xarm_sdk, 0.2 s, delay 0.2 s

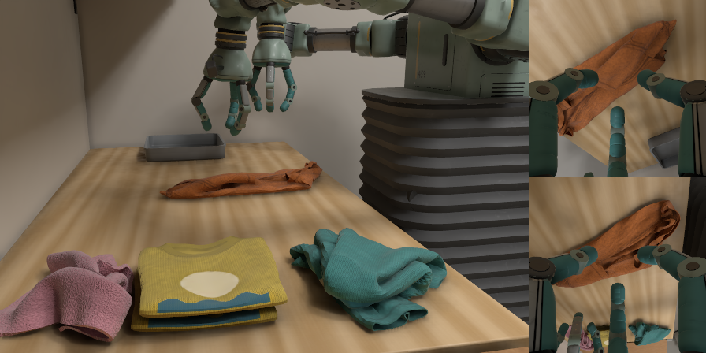R 431 -140 170, 3 9 -100, -73 68 4, 49, tips 0 -33 147, 28 16 147, -28 16 147. L 556 18 150, 10 -7 -99, 99 8 9, 48, tips 0 32 147, 28 -16 147, -28 -16 146. Base. Camera 643 1003 289, -16 -96 -24, -99 17 0
right.set_servo_cartesian([431.2, -140.1, 169.8, 177.6, 5.1, -133.0])
right.set_gripper_position(294)
right.move_thumb(0.0, -32.7, 146.9)
right.move_index(28.2, 16.3, 146.8)
right.move_middle(-28.0, 16.2, 146.9)
left.set_servo_cartesian([555.9, 17.7, 150.0, 174.8, 4.5, 94.1])
left.set_gripper_position(288)
left.move_thumb(0.0, 32.2, 146.6)
left.move_index(27.7, -15.9, 146.5)
left.move_middle(-27.7, -16.4, 146.5)
base.move(0.0, 0.0, 0.0)

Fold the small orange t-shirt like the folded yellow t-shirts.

right.set_servo_cartesian([436.5, -147.9, 169.7, 177.5, 5.1, -134.3])
right.set_gripper_position(296)
right.move_thumb(0.0, -33.4, 146.8)
right.move_index(28.4, 16.2, 146.7)
right.move_middle(-27.6, 16.1, 146.8)
left.set_servo_cartesian([549.2, 10.6, 141.6, 175.5, 3.6, 93.5])
left.set_gripper_position(287)
left.move_index(27.1, -15.7, 146.6)
left.move_middle(-28.1, -16.1, 147.0)
